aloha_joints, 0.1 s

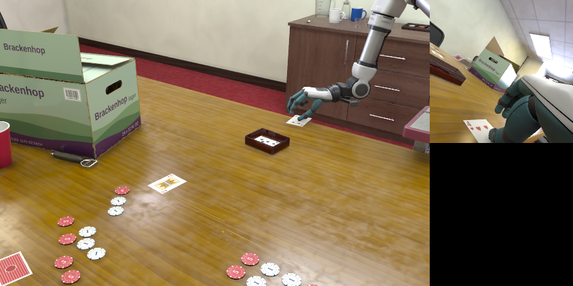R joints 126 59 19 122 -69 -62 -5, 291 -649 27, 45 -46 -76, 53 -55 64, 26, tips 17 26 125, 23 67 125, 6 67 125, -10 40 66. Camera 1615 64 637, -69 -57 -44, -63 78 -1
[2.207, 1.032, 0.325, 2.125, -1.210, -1.085, -0.090, 0.27, 0.017, 0.026, 0.125, 0.023, 0.067, 0.125, 0.006, 0.067, 0.125, -0.010, 0.040, 0.066]

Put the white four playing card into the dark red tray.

[2.191, 1.018, 0.336, 2.127, -1.187, -1.074, -0.087, 0.39, 0.015, 0.015, 0.126, 0.023, 0.067, 0.125, 0.006, 0.068, 0.125, -0.010, 0.040, 0.066]
